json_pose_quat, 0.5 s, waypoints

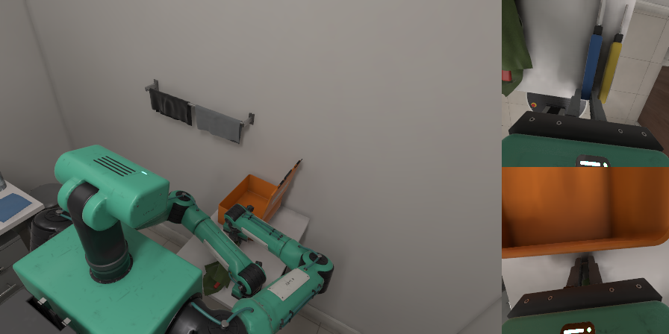R 606 -7 16, 24 1 -97, 7 -100 0, 13. L 367 -192 19, 6 1 -100, 1 -100 -1, 17. Base. Camera -135 -372 1063, 72 34 -61, 49 -86 10
{"right": {"position": [0.606, -0.007, 0.016], "rotation": [0.003, -0.992, -0.034, -0.121], "gripper": 0.013}, "left": {"position": [0.367, -0.192, 0.019], "rotation": [0.003, -0.999, -0.007, -0.032], "gripper": 0.017}, "base": [0.000, 0.000, 0.000]}

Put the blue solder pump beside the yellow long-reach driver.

{"right": {"gripper": 0.009}, "left": {"position": [0.366, -0.192, 0.029], "rotation": [-0.001, -1.000, -0.003, -0.031], "gripper": 0.032}}
